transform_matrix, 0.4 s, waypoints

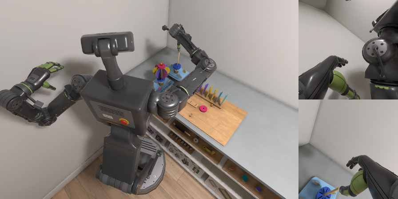R 648 -170 248, 16 -6 -99, 91 -39 17, 64, tips 15 7 125, 23 86 126, 6 86 125, -10 40 66, -21 39 60. L 10 345 373, 69 14 -71, -73 17 -66, 96, tips 15 12 123, 21 -106 124, 4 -106 125, -13 -107 122, -28 -104 102. Base. Camera -345 -292 879, 57 23 -79, 33 -94 -4
right matrix: 0.393 0.905 0.163 0.648 0.920 -0.389 -0.055 -0.170 0.013 0.171 -0.985 0.248; gripper: 0.064; thumb: 0.015 0.007 0.125; index: 0.023 0.086 0.126; middle: 0.006 0.086 0.125; ring: -0.010 0.040 0.066; little: -0.021 0.039 0.060
left matrix: -0.029 -0.728 0.685 0.010 -0.975 0.173 0.142 0.345 -0.222 -0.664 -0.714 0.373; gripper: 0.096; thumb: 0.015 0.012 0.123; index: 0.021 -0.106 0.124; middle: 0.004 -0.106 0.125; ring: -0.013 -0.107 0.122; little: -0.028 -0.104 0.102
base: 0.000 0.000 0.000

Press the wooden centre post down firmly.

right matrix: 0.392 0.904 0.169 0.653 0.920 -0.386 -0.067 -0.169 0.005 0.182 -0.983 0.249; gripper: 0.065; index: 0.024 0.086 0.126; middle: 0.006 0.087 0.125; ring: -0.010 0.040 0.065; little: -0.021 0.039 0.059
left matrix: -0.030 -0.728 0.685 0.010 -0.974 0.174 0.142 0.344 -0.222 -0.664 -0.714 0.373
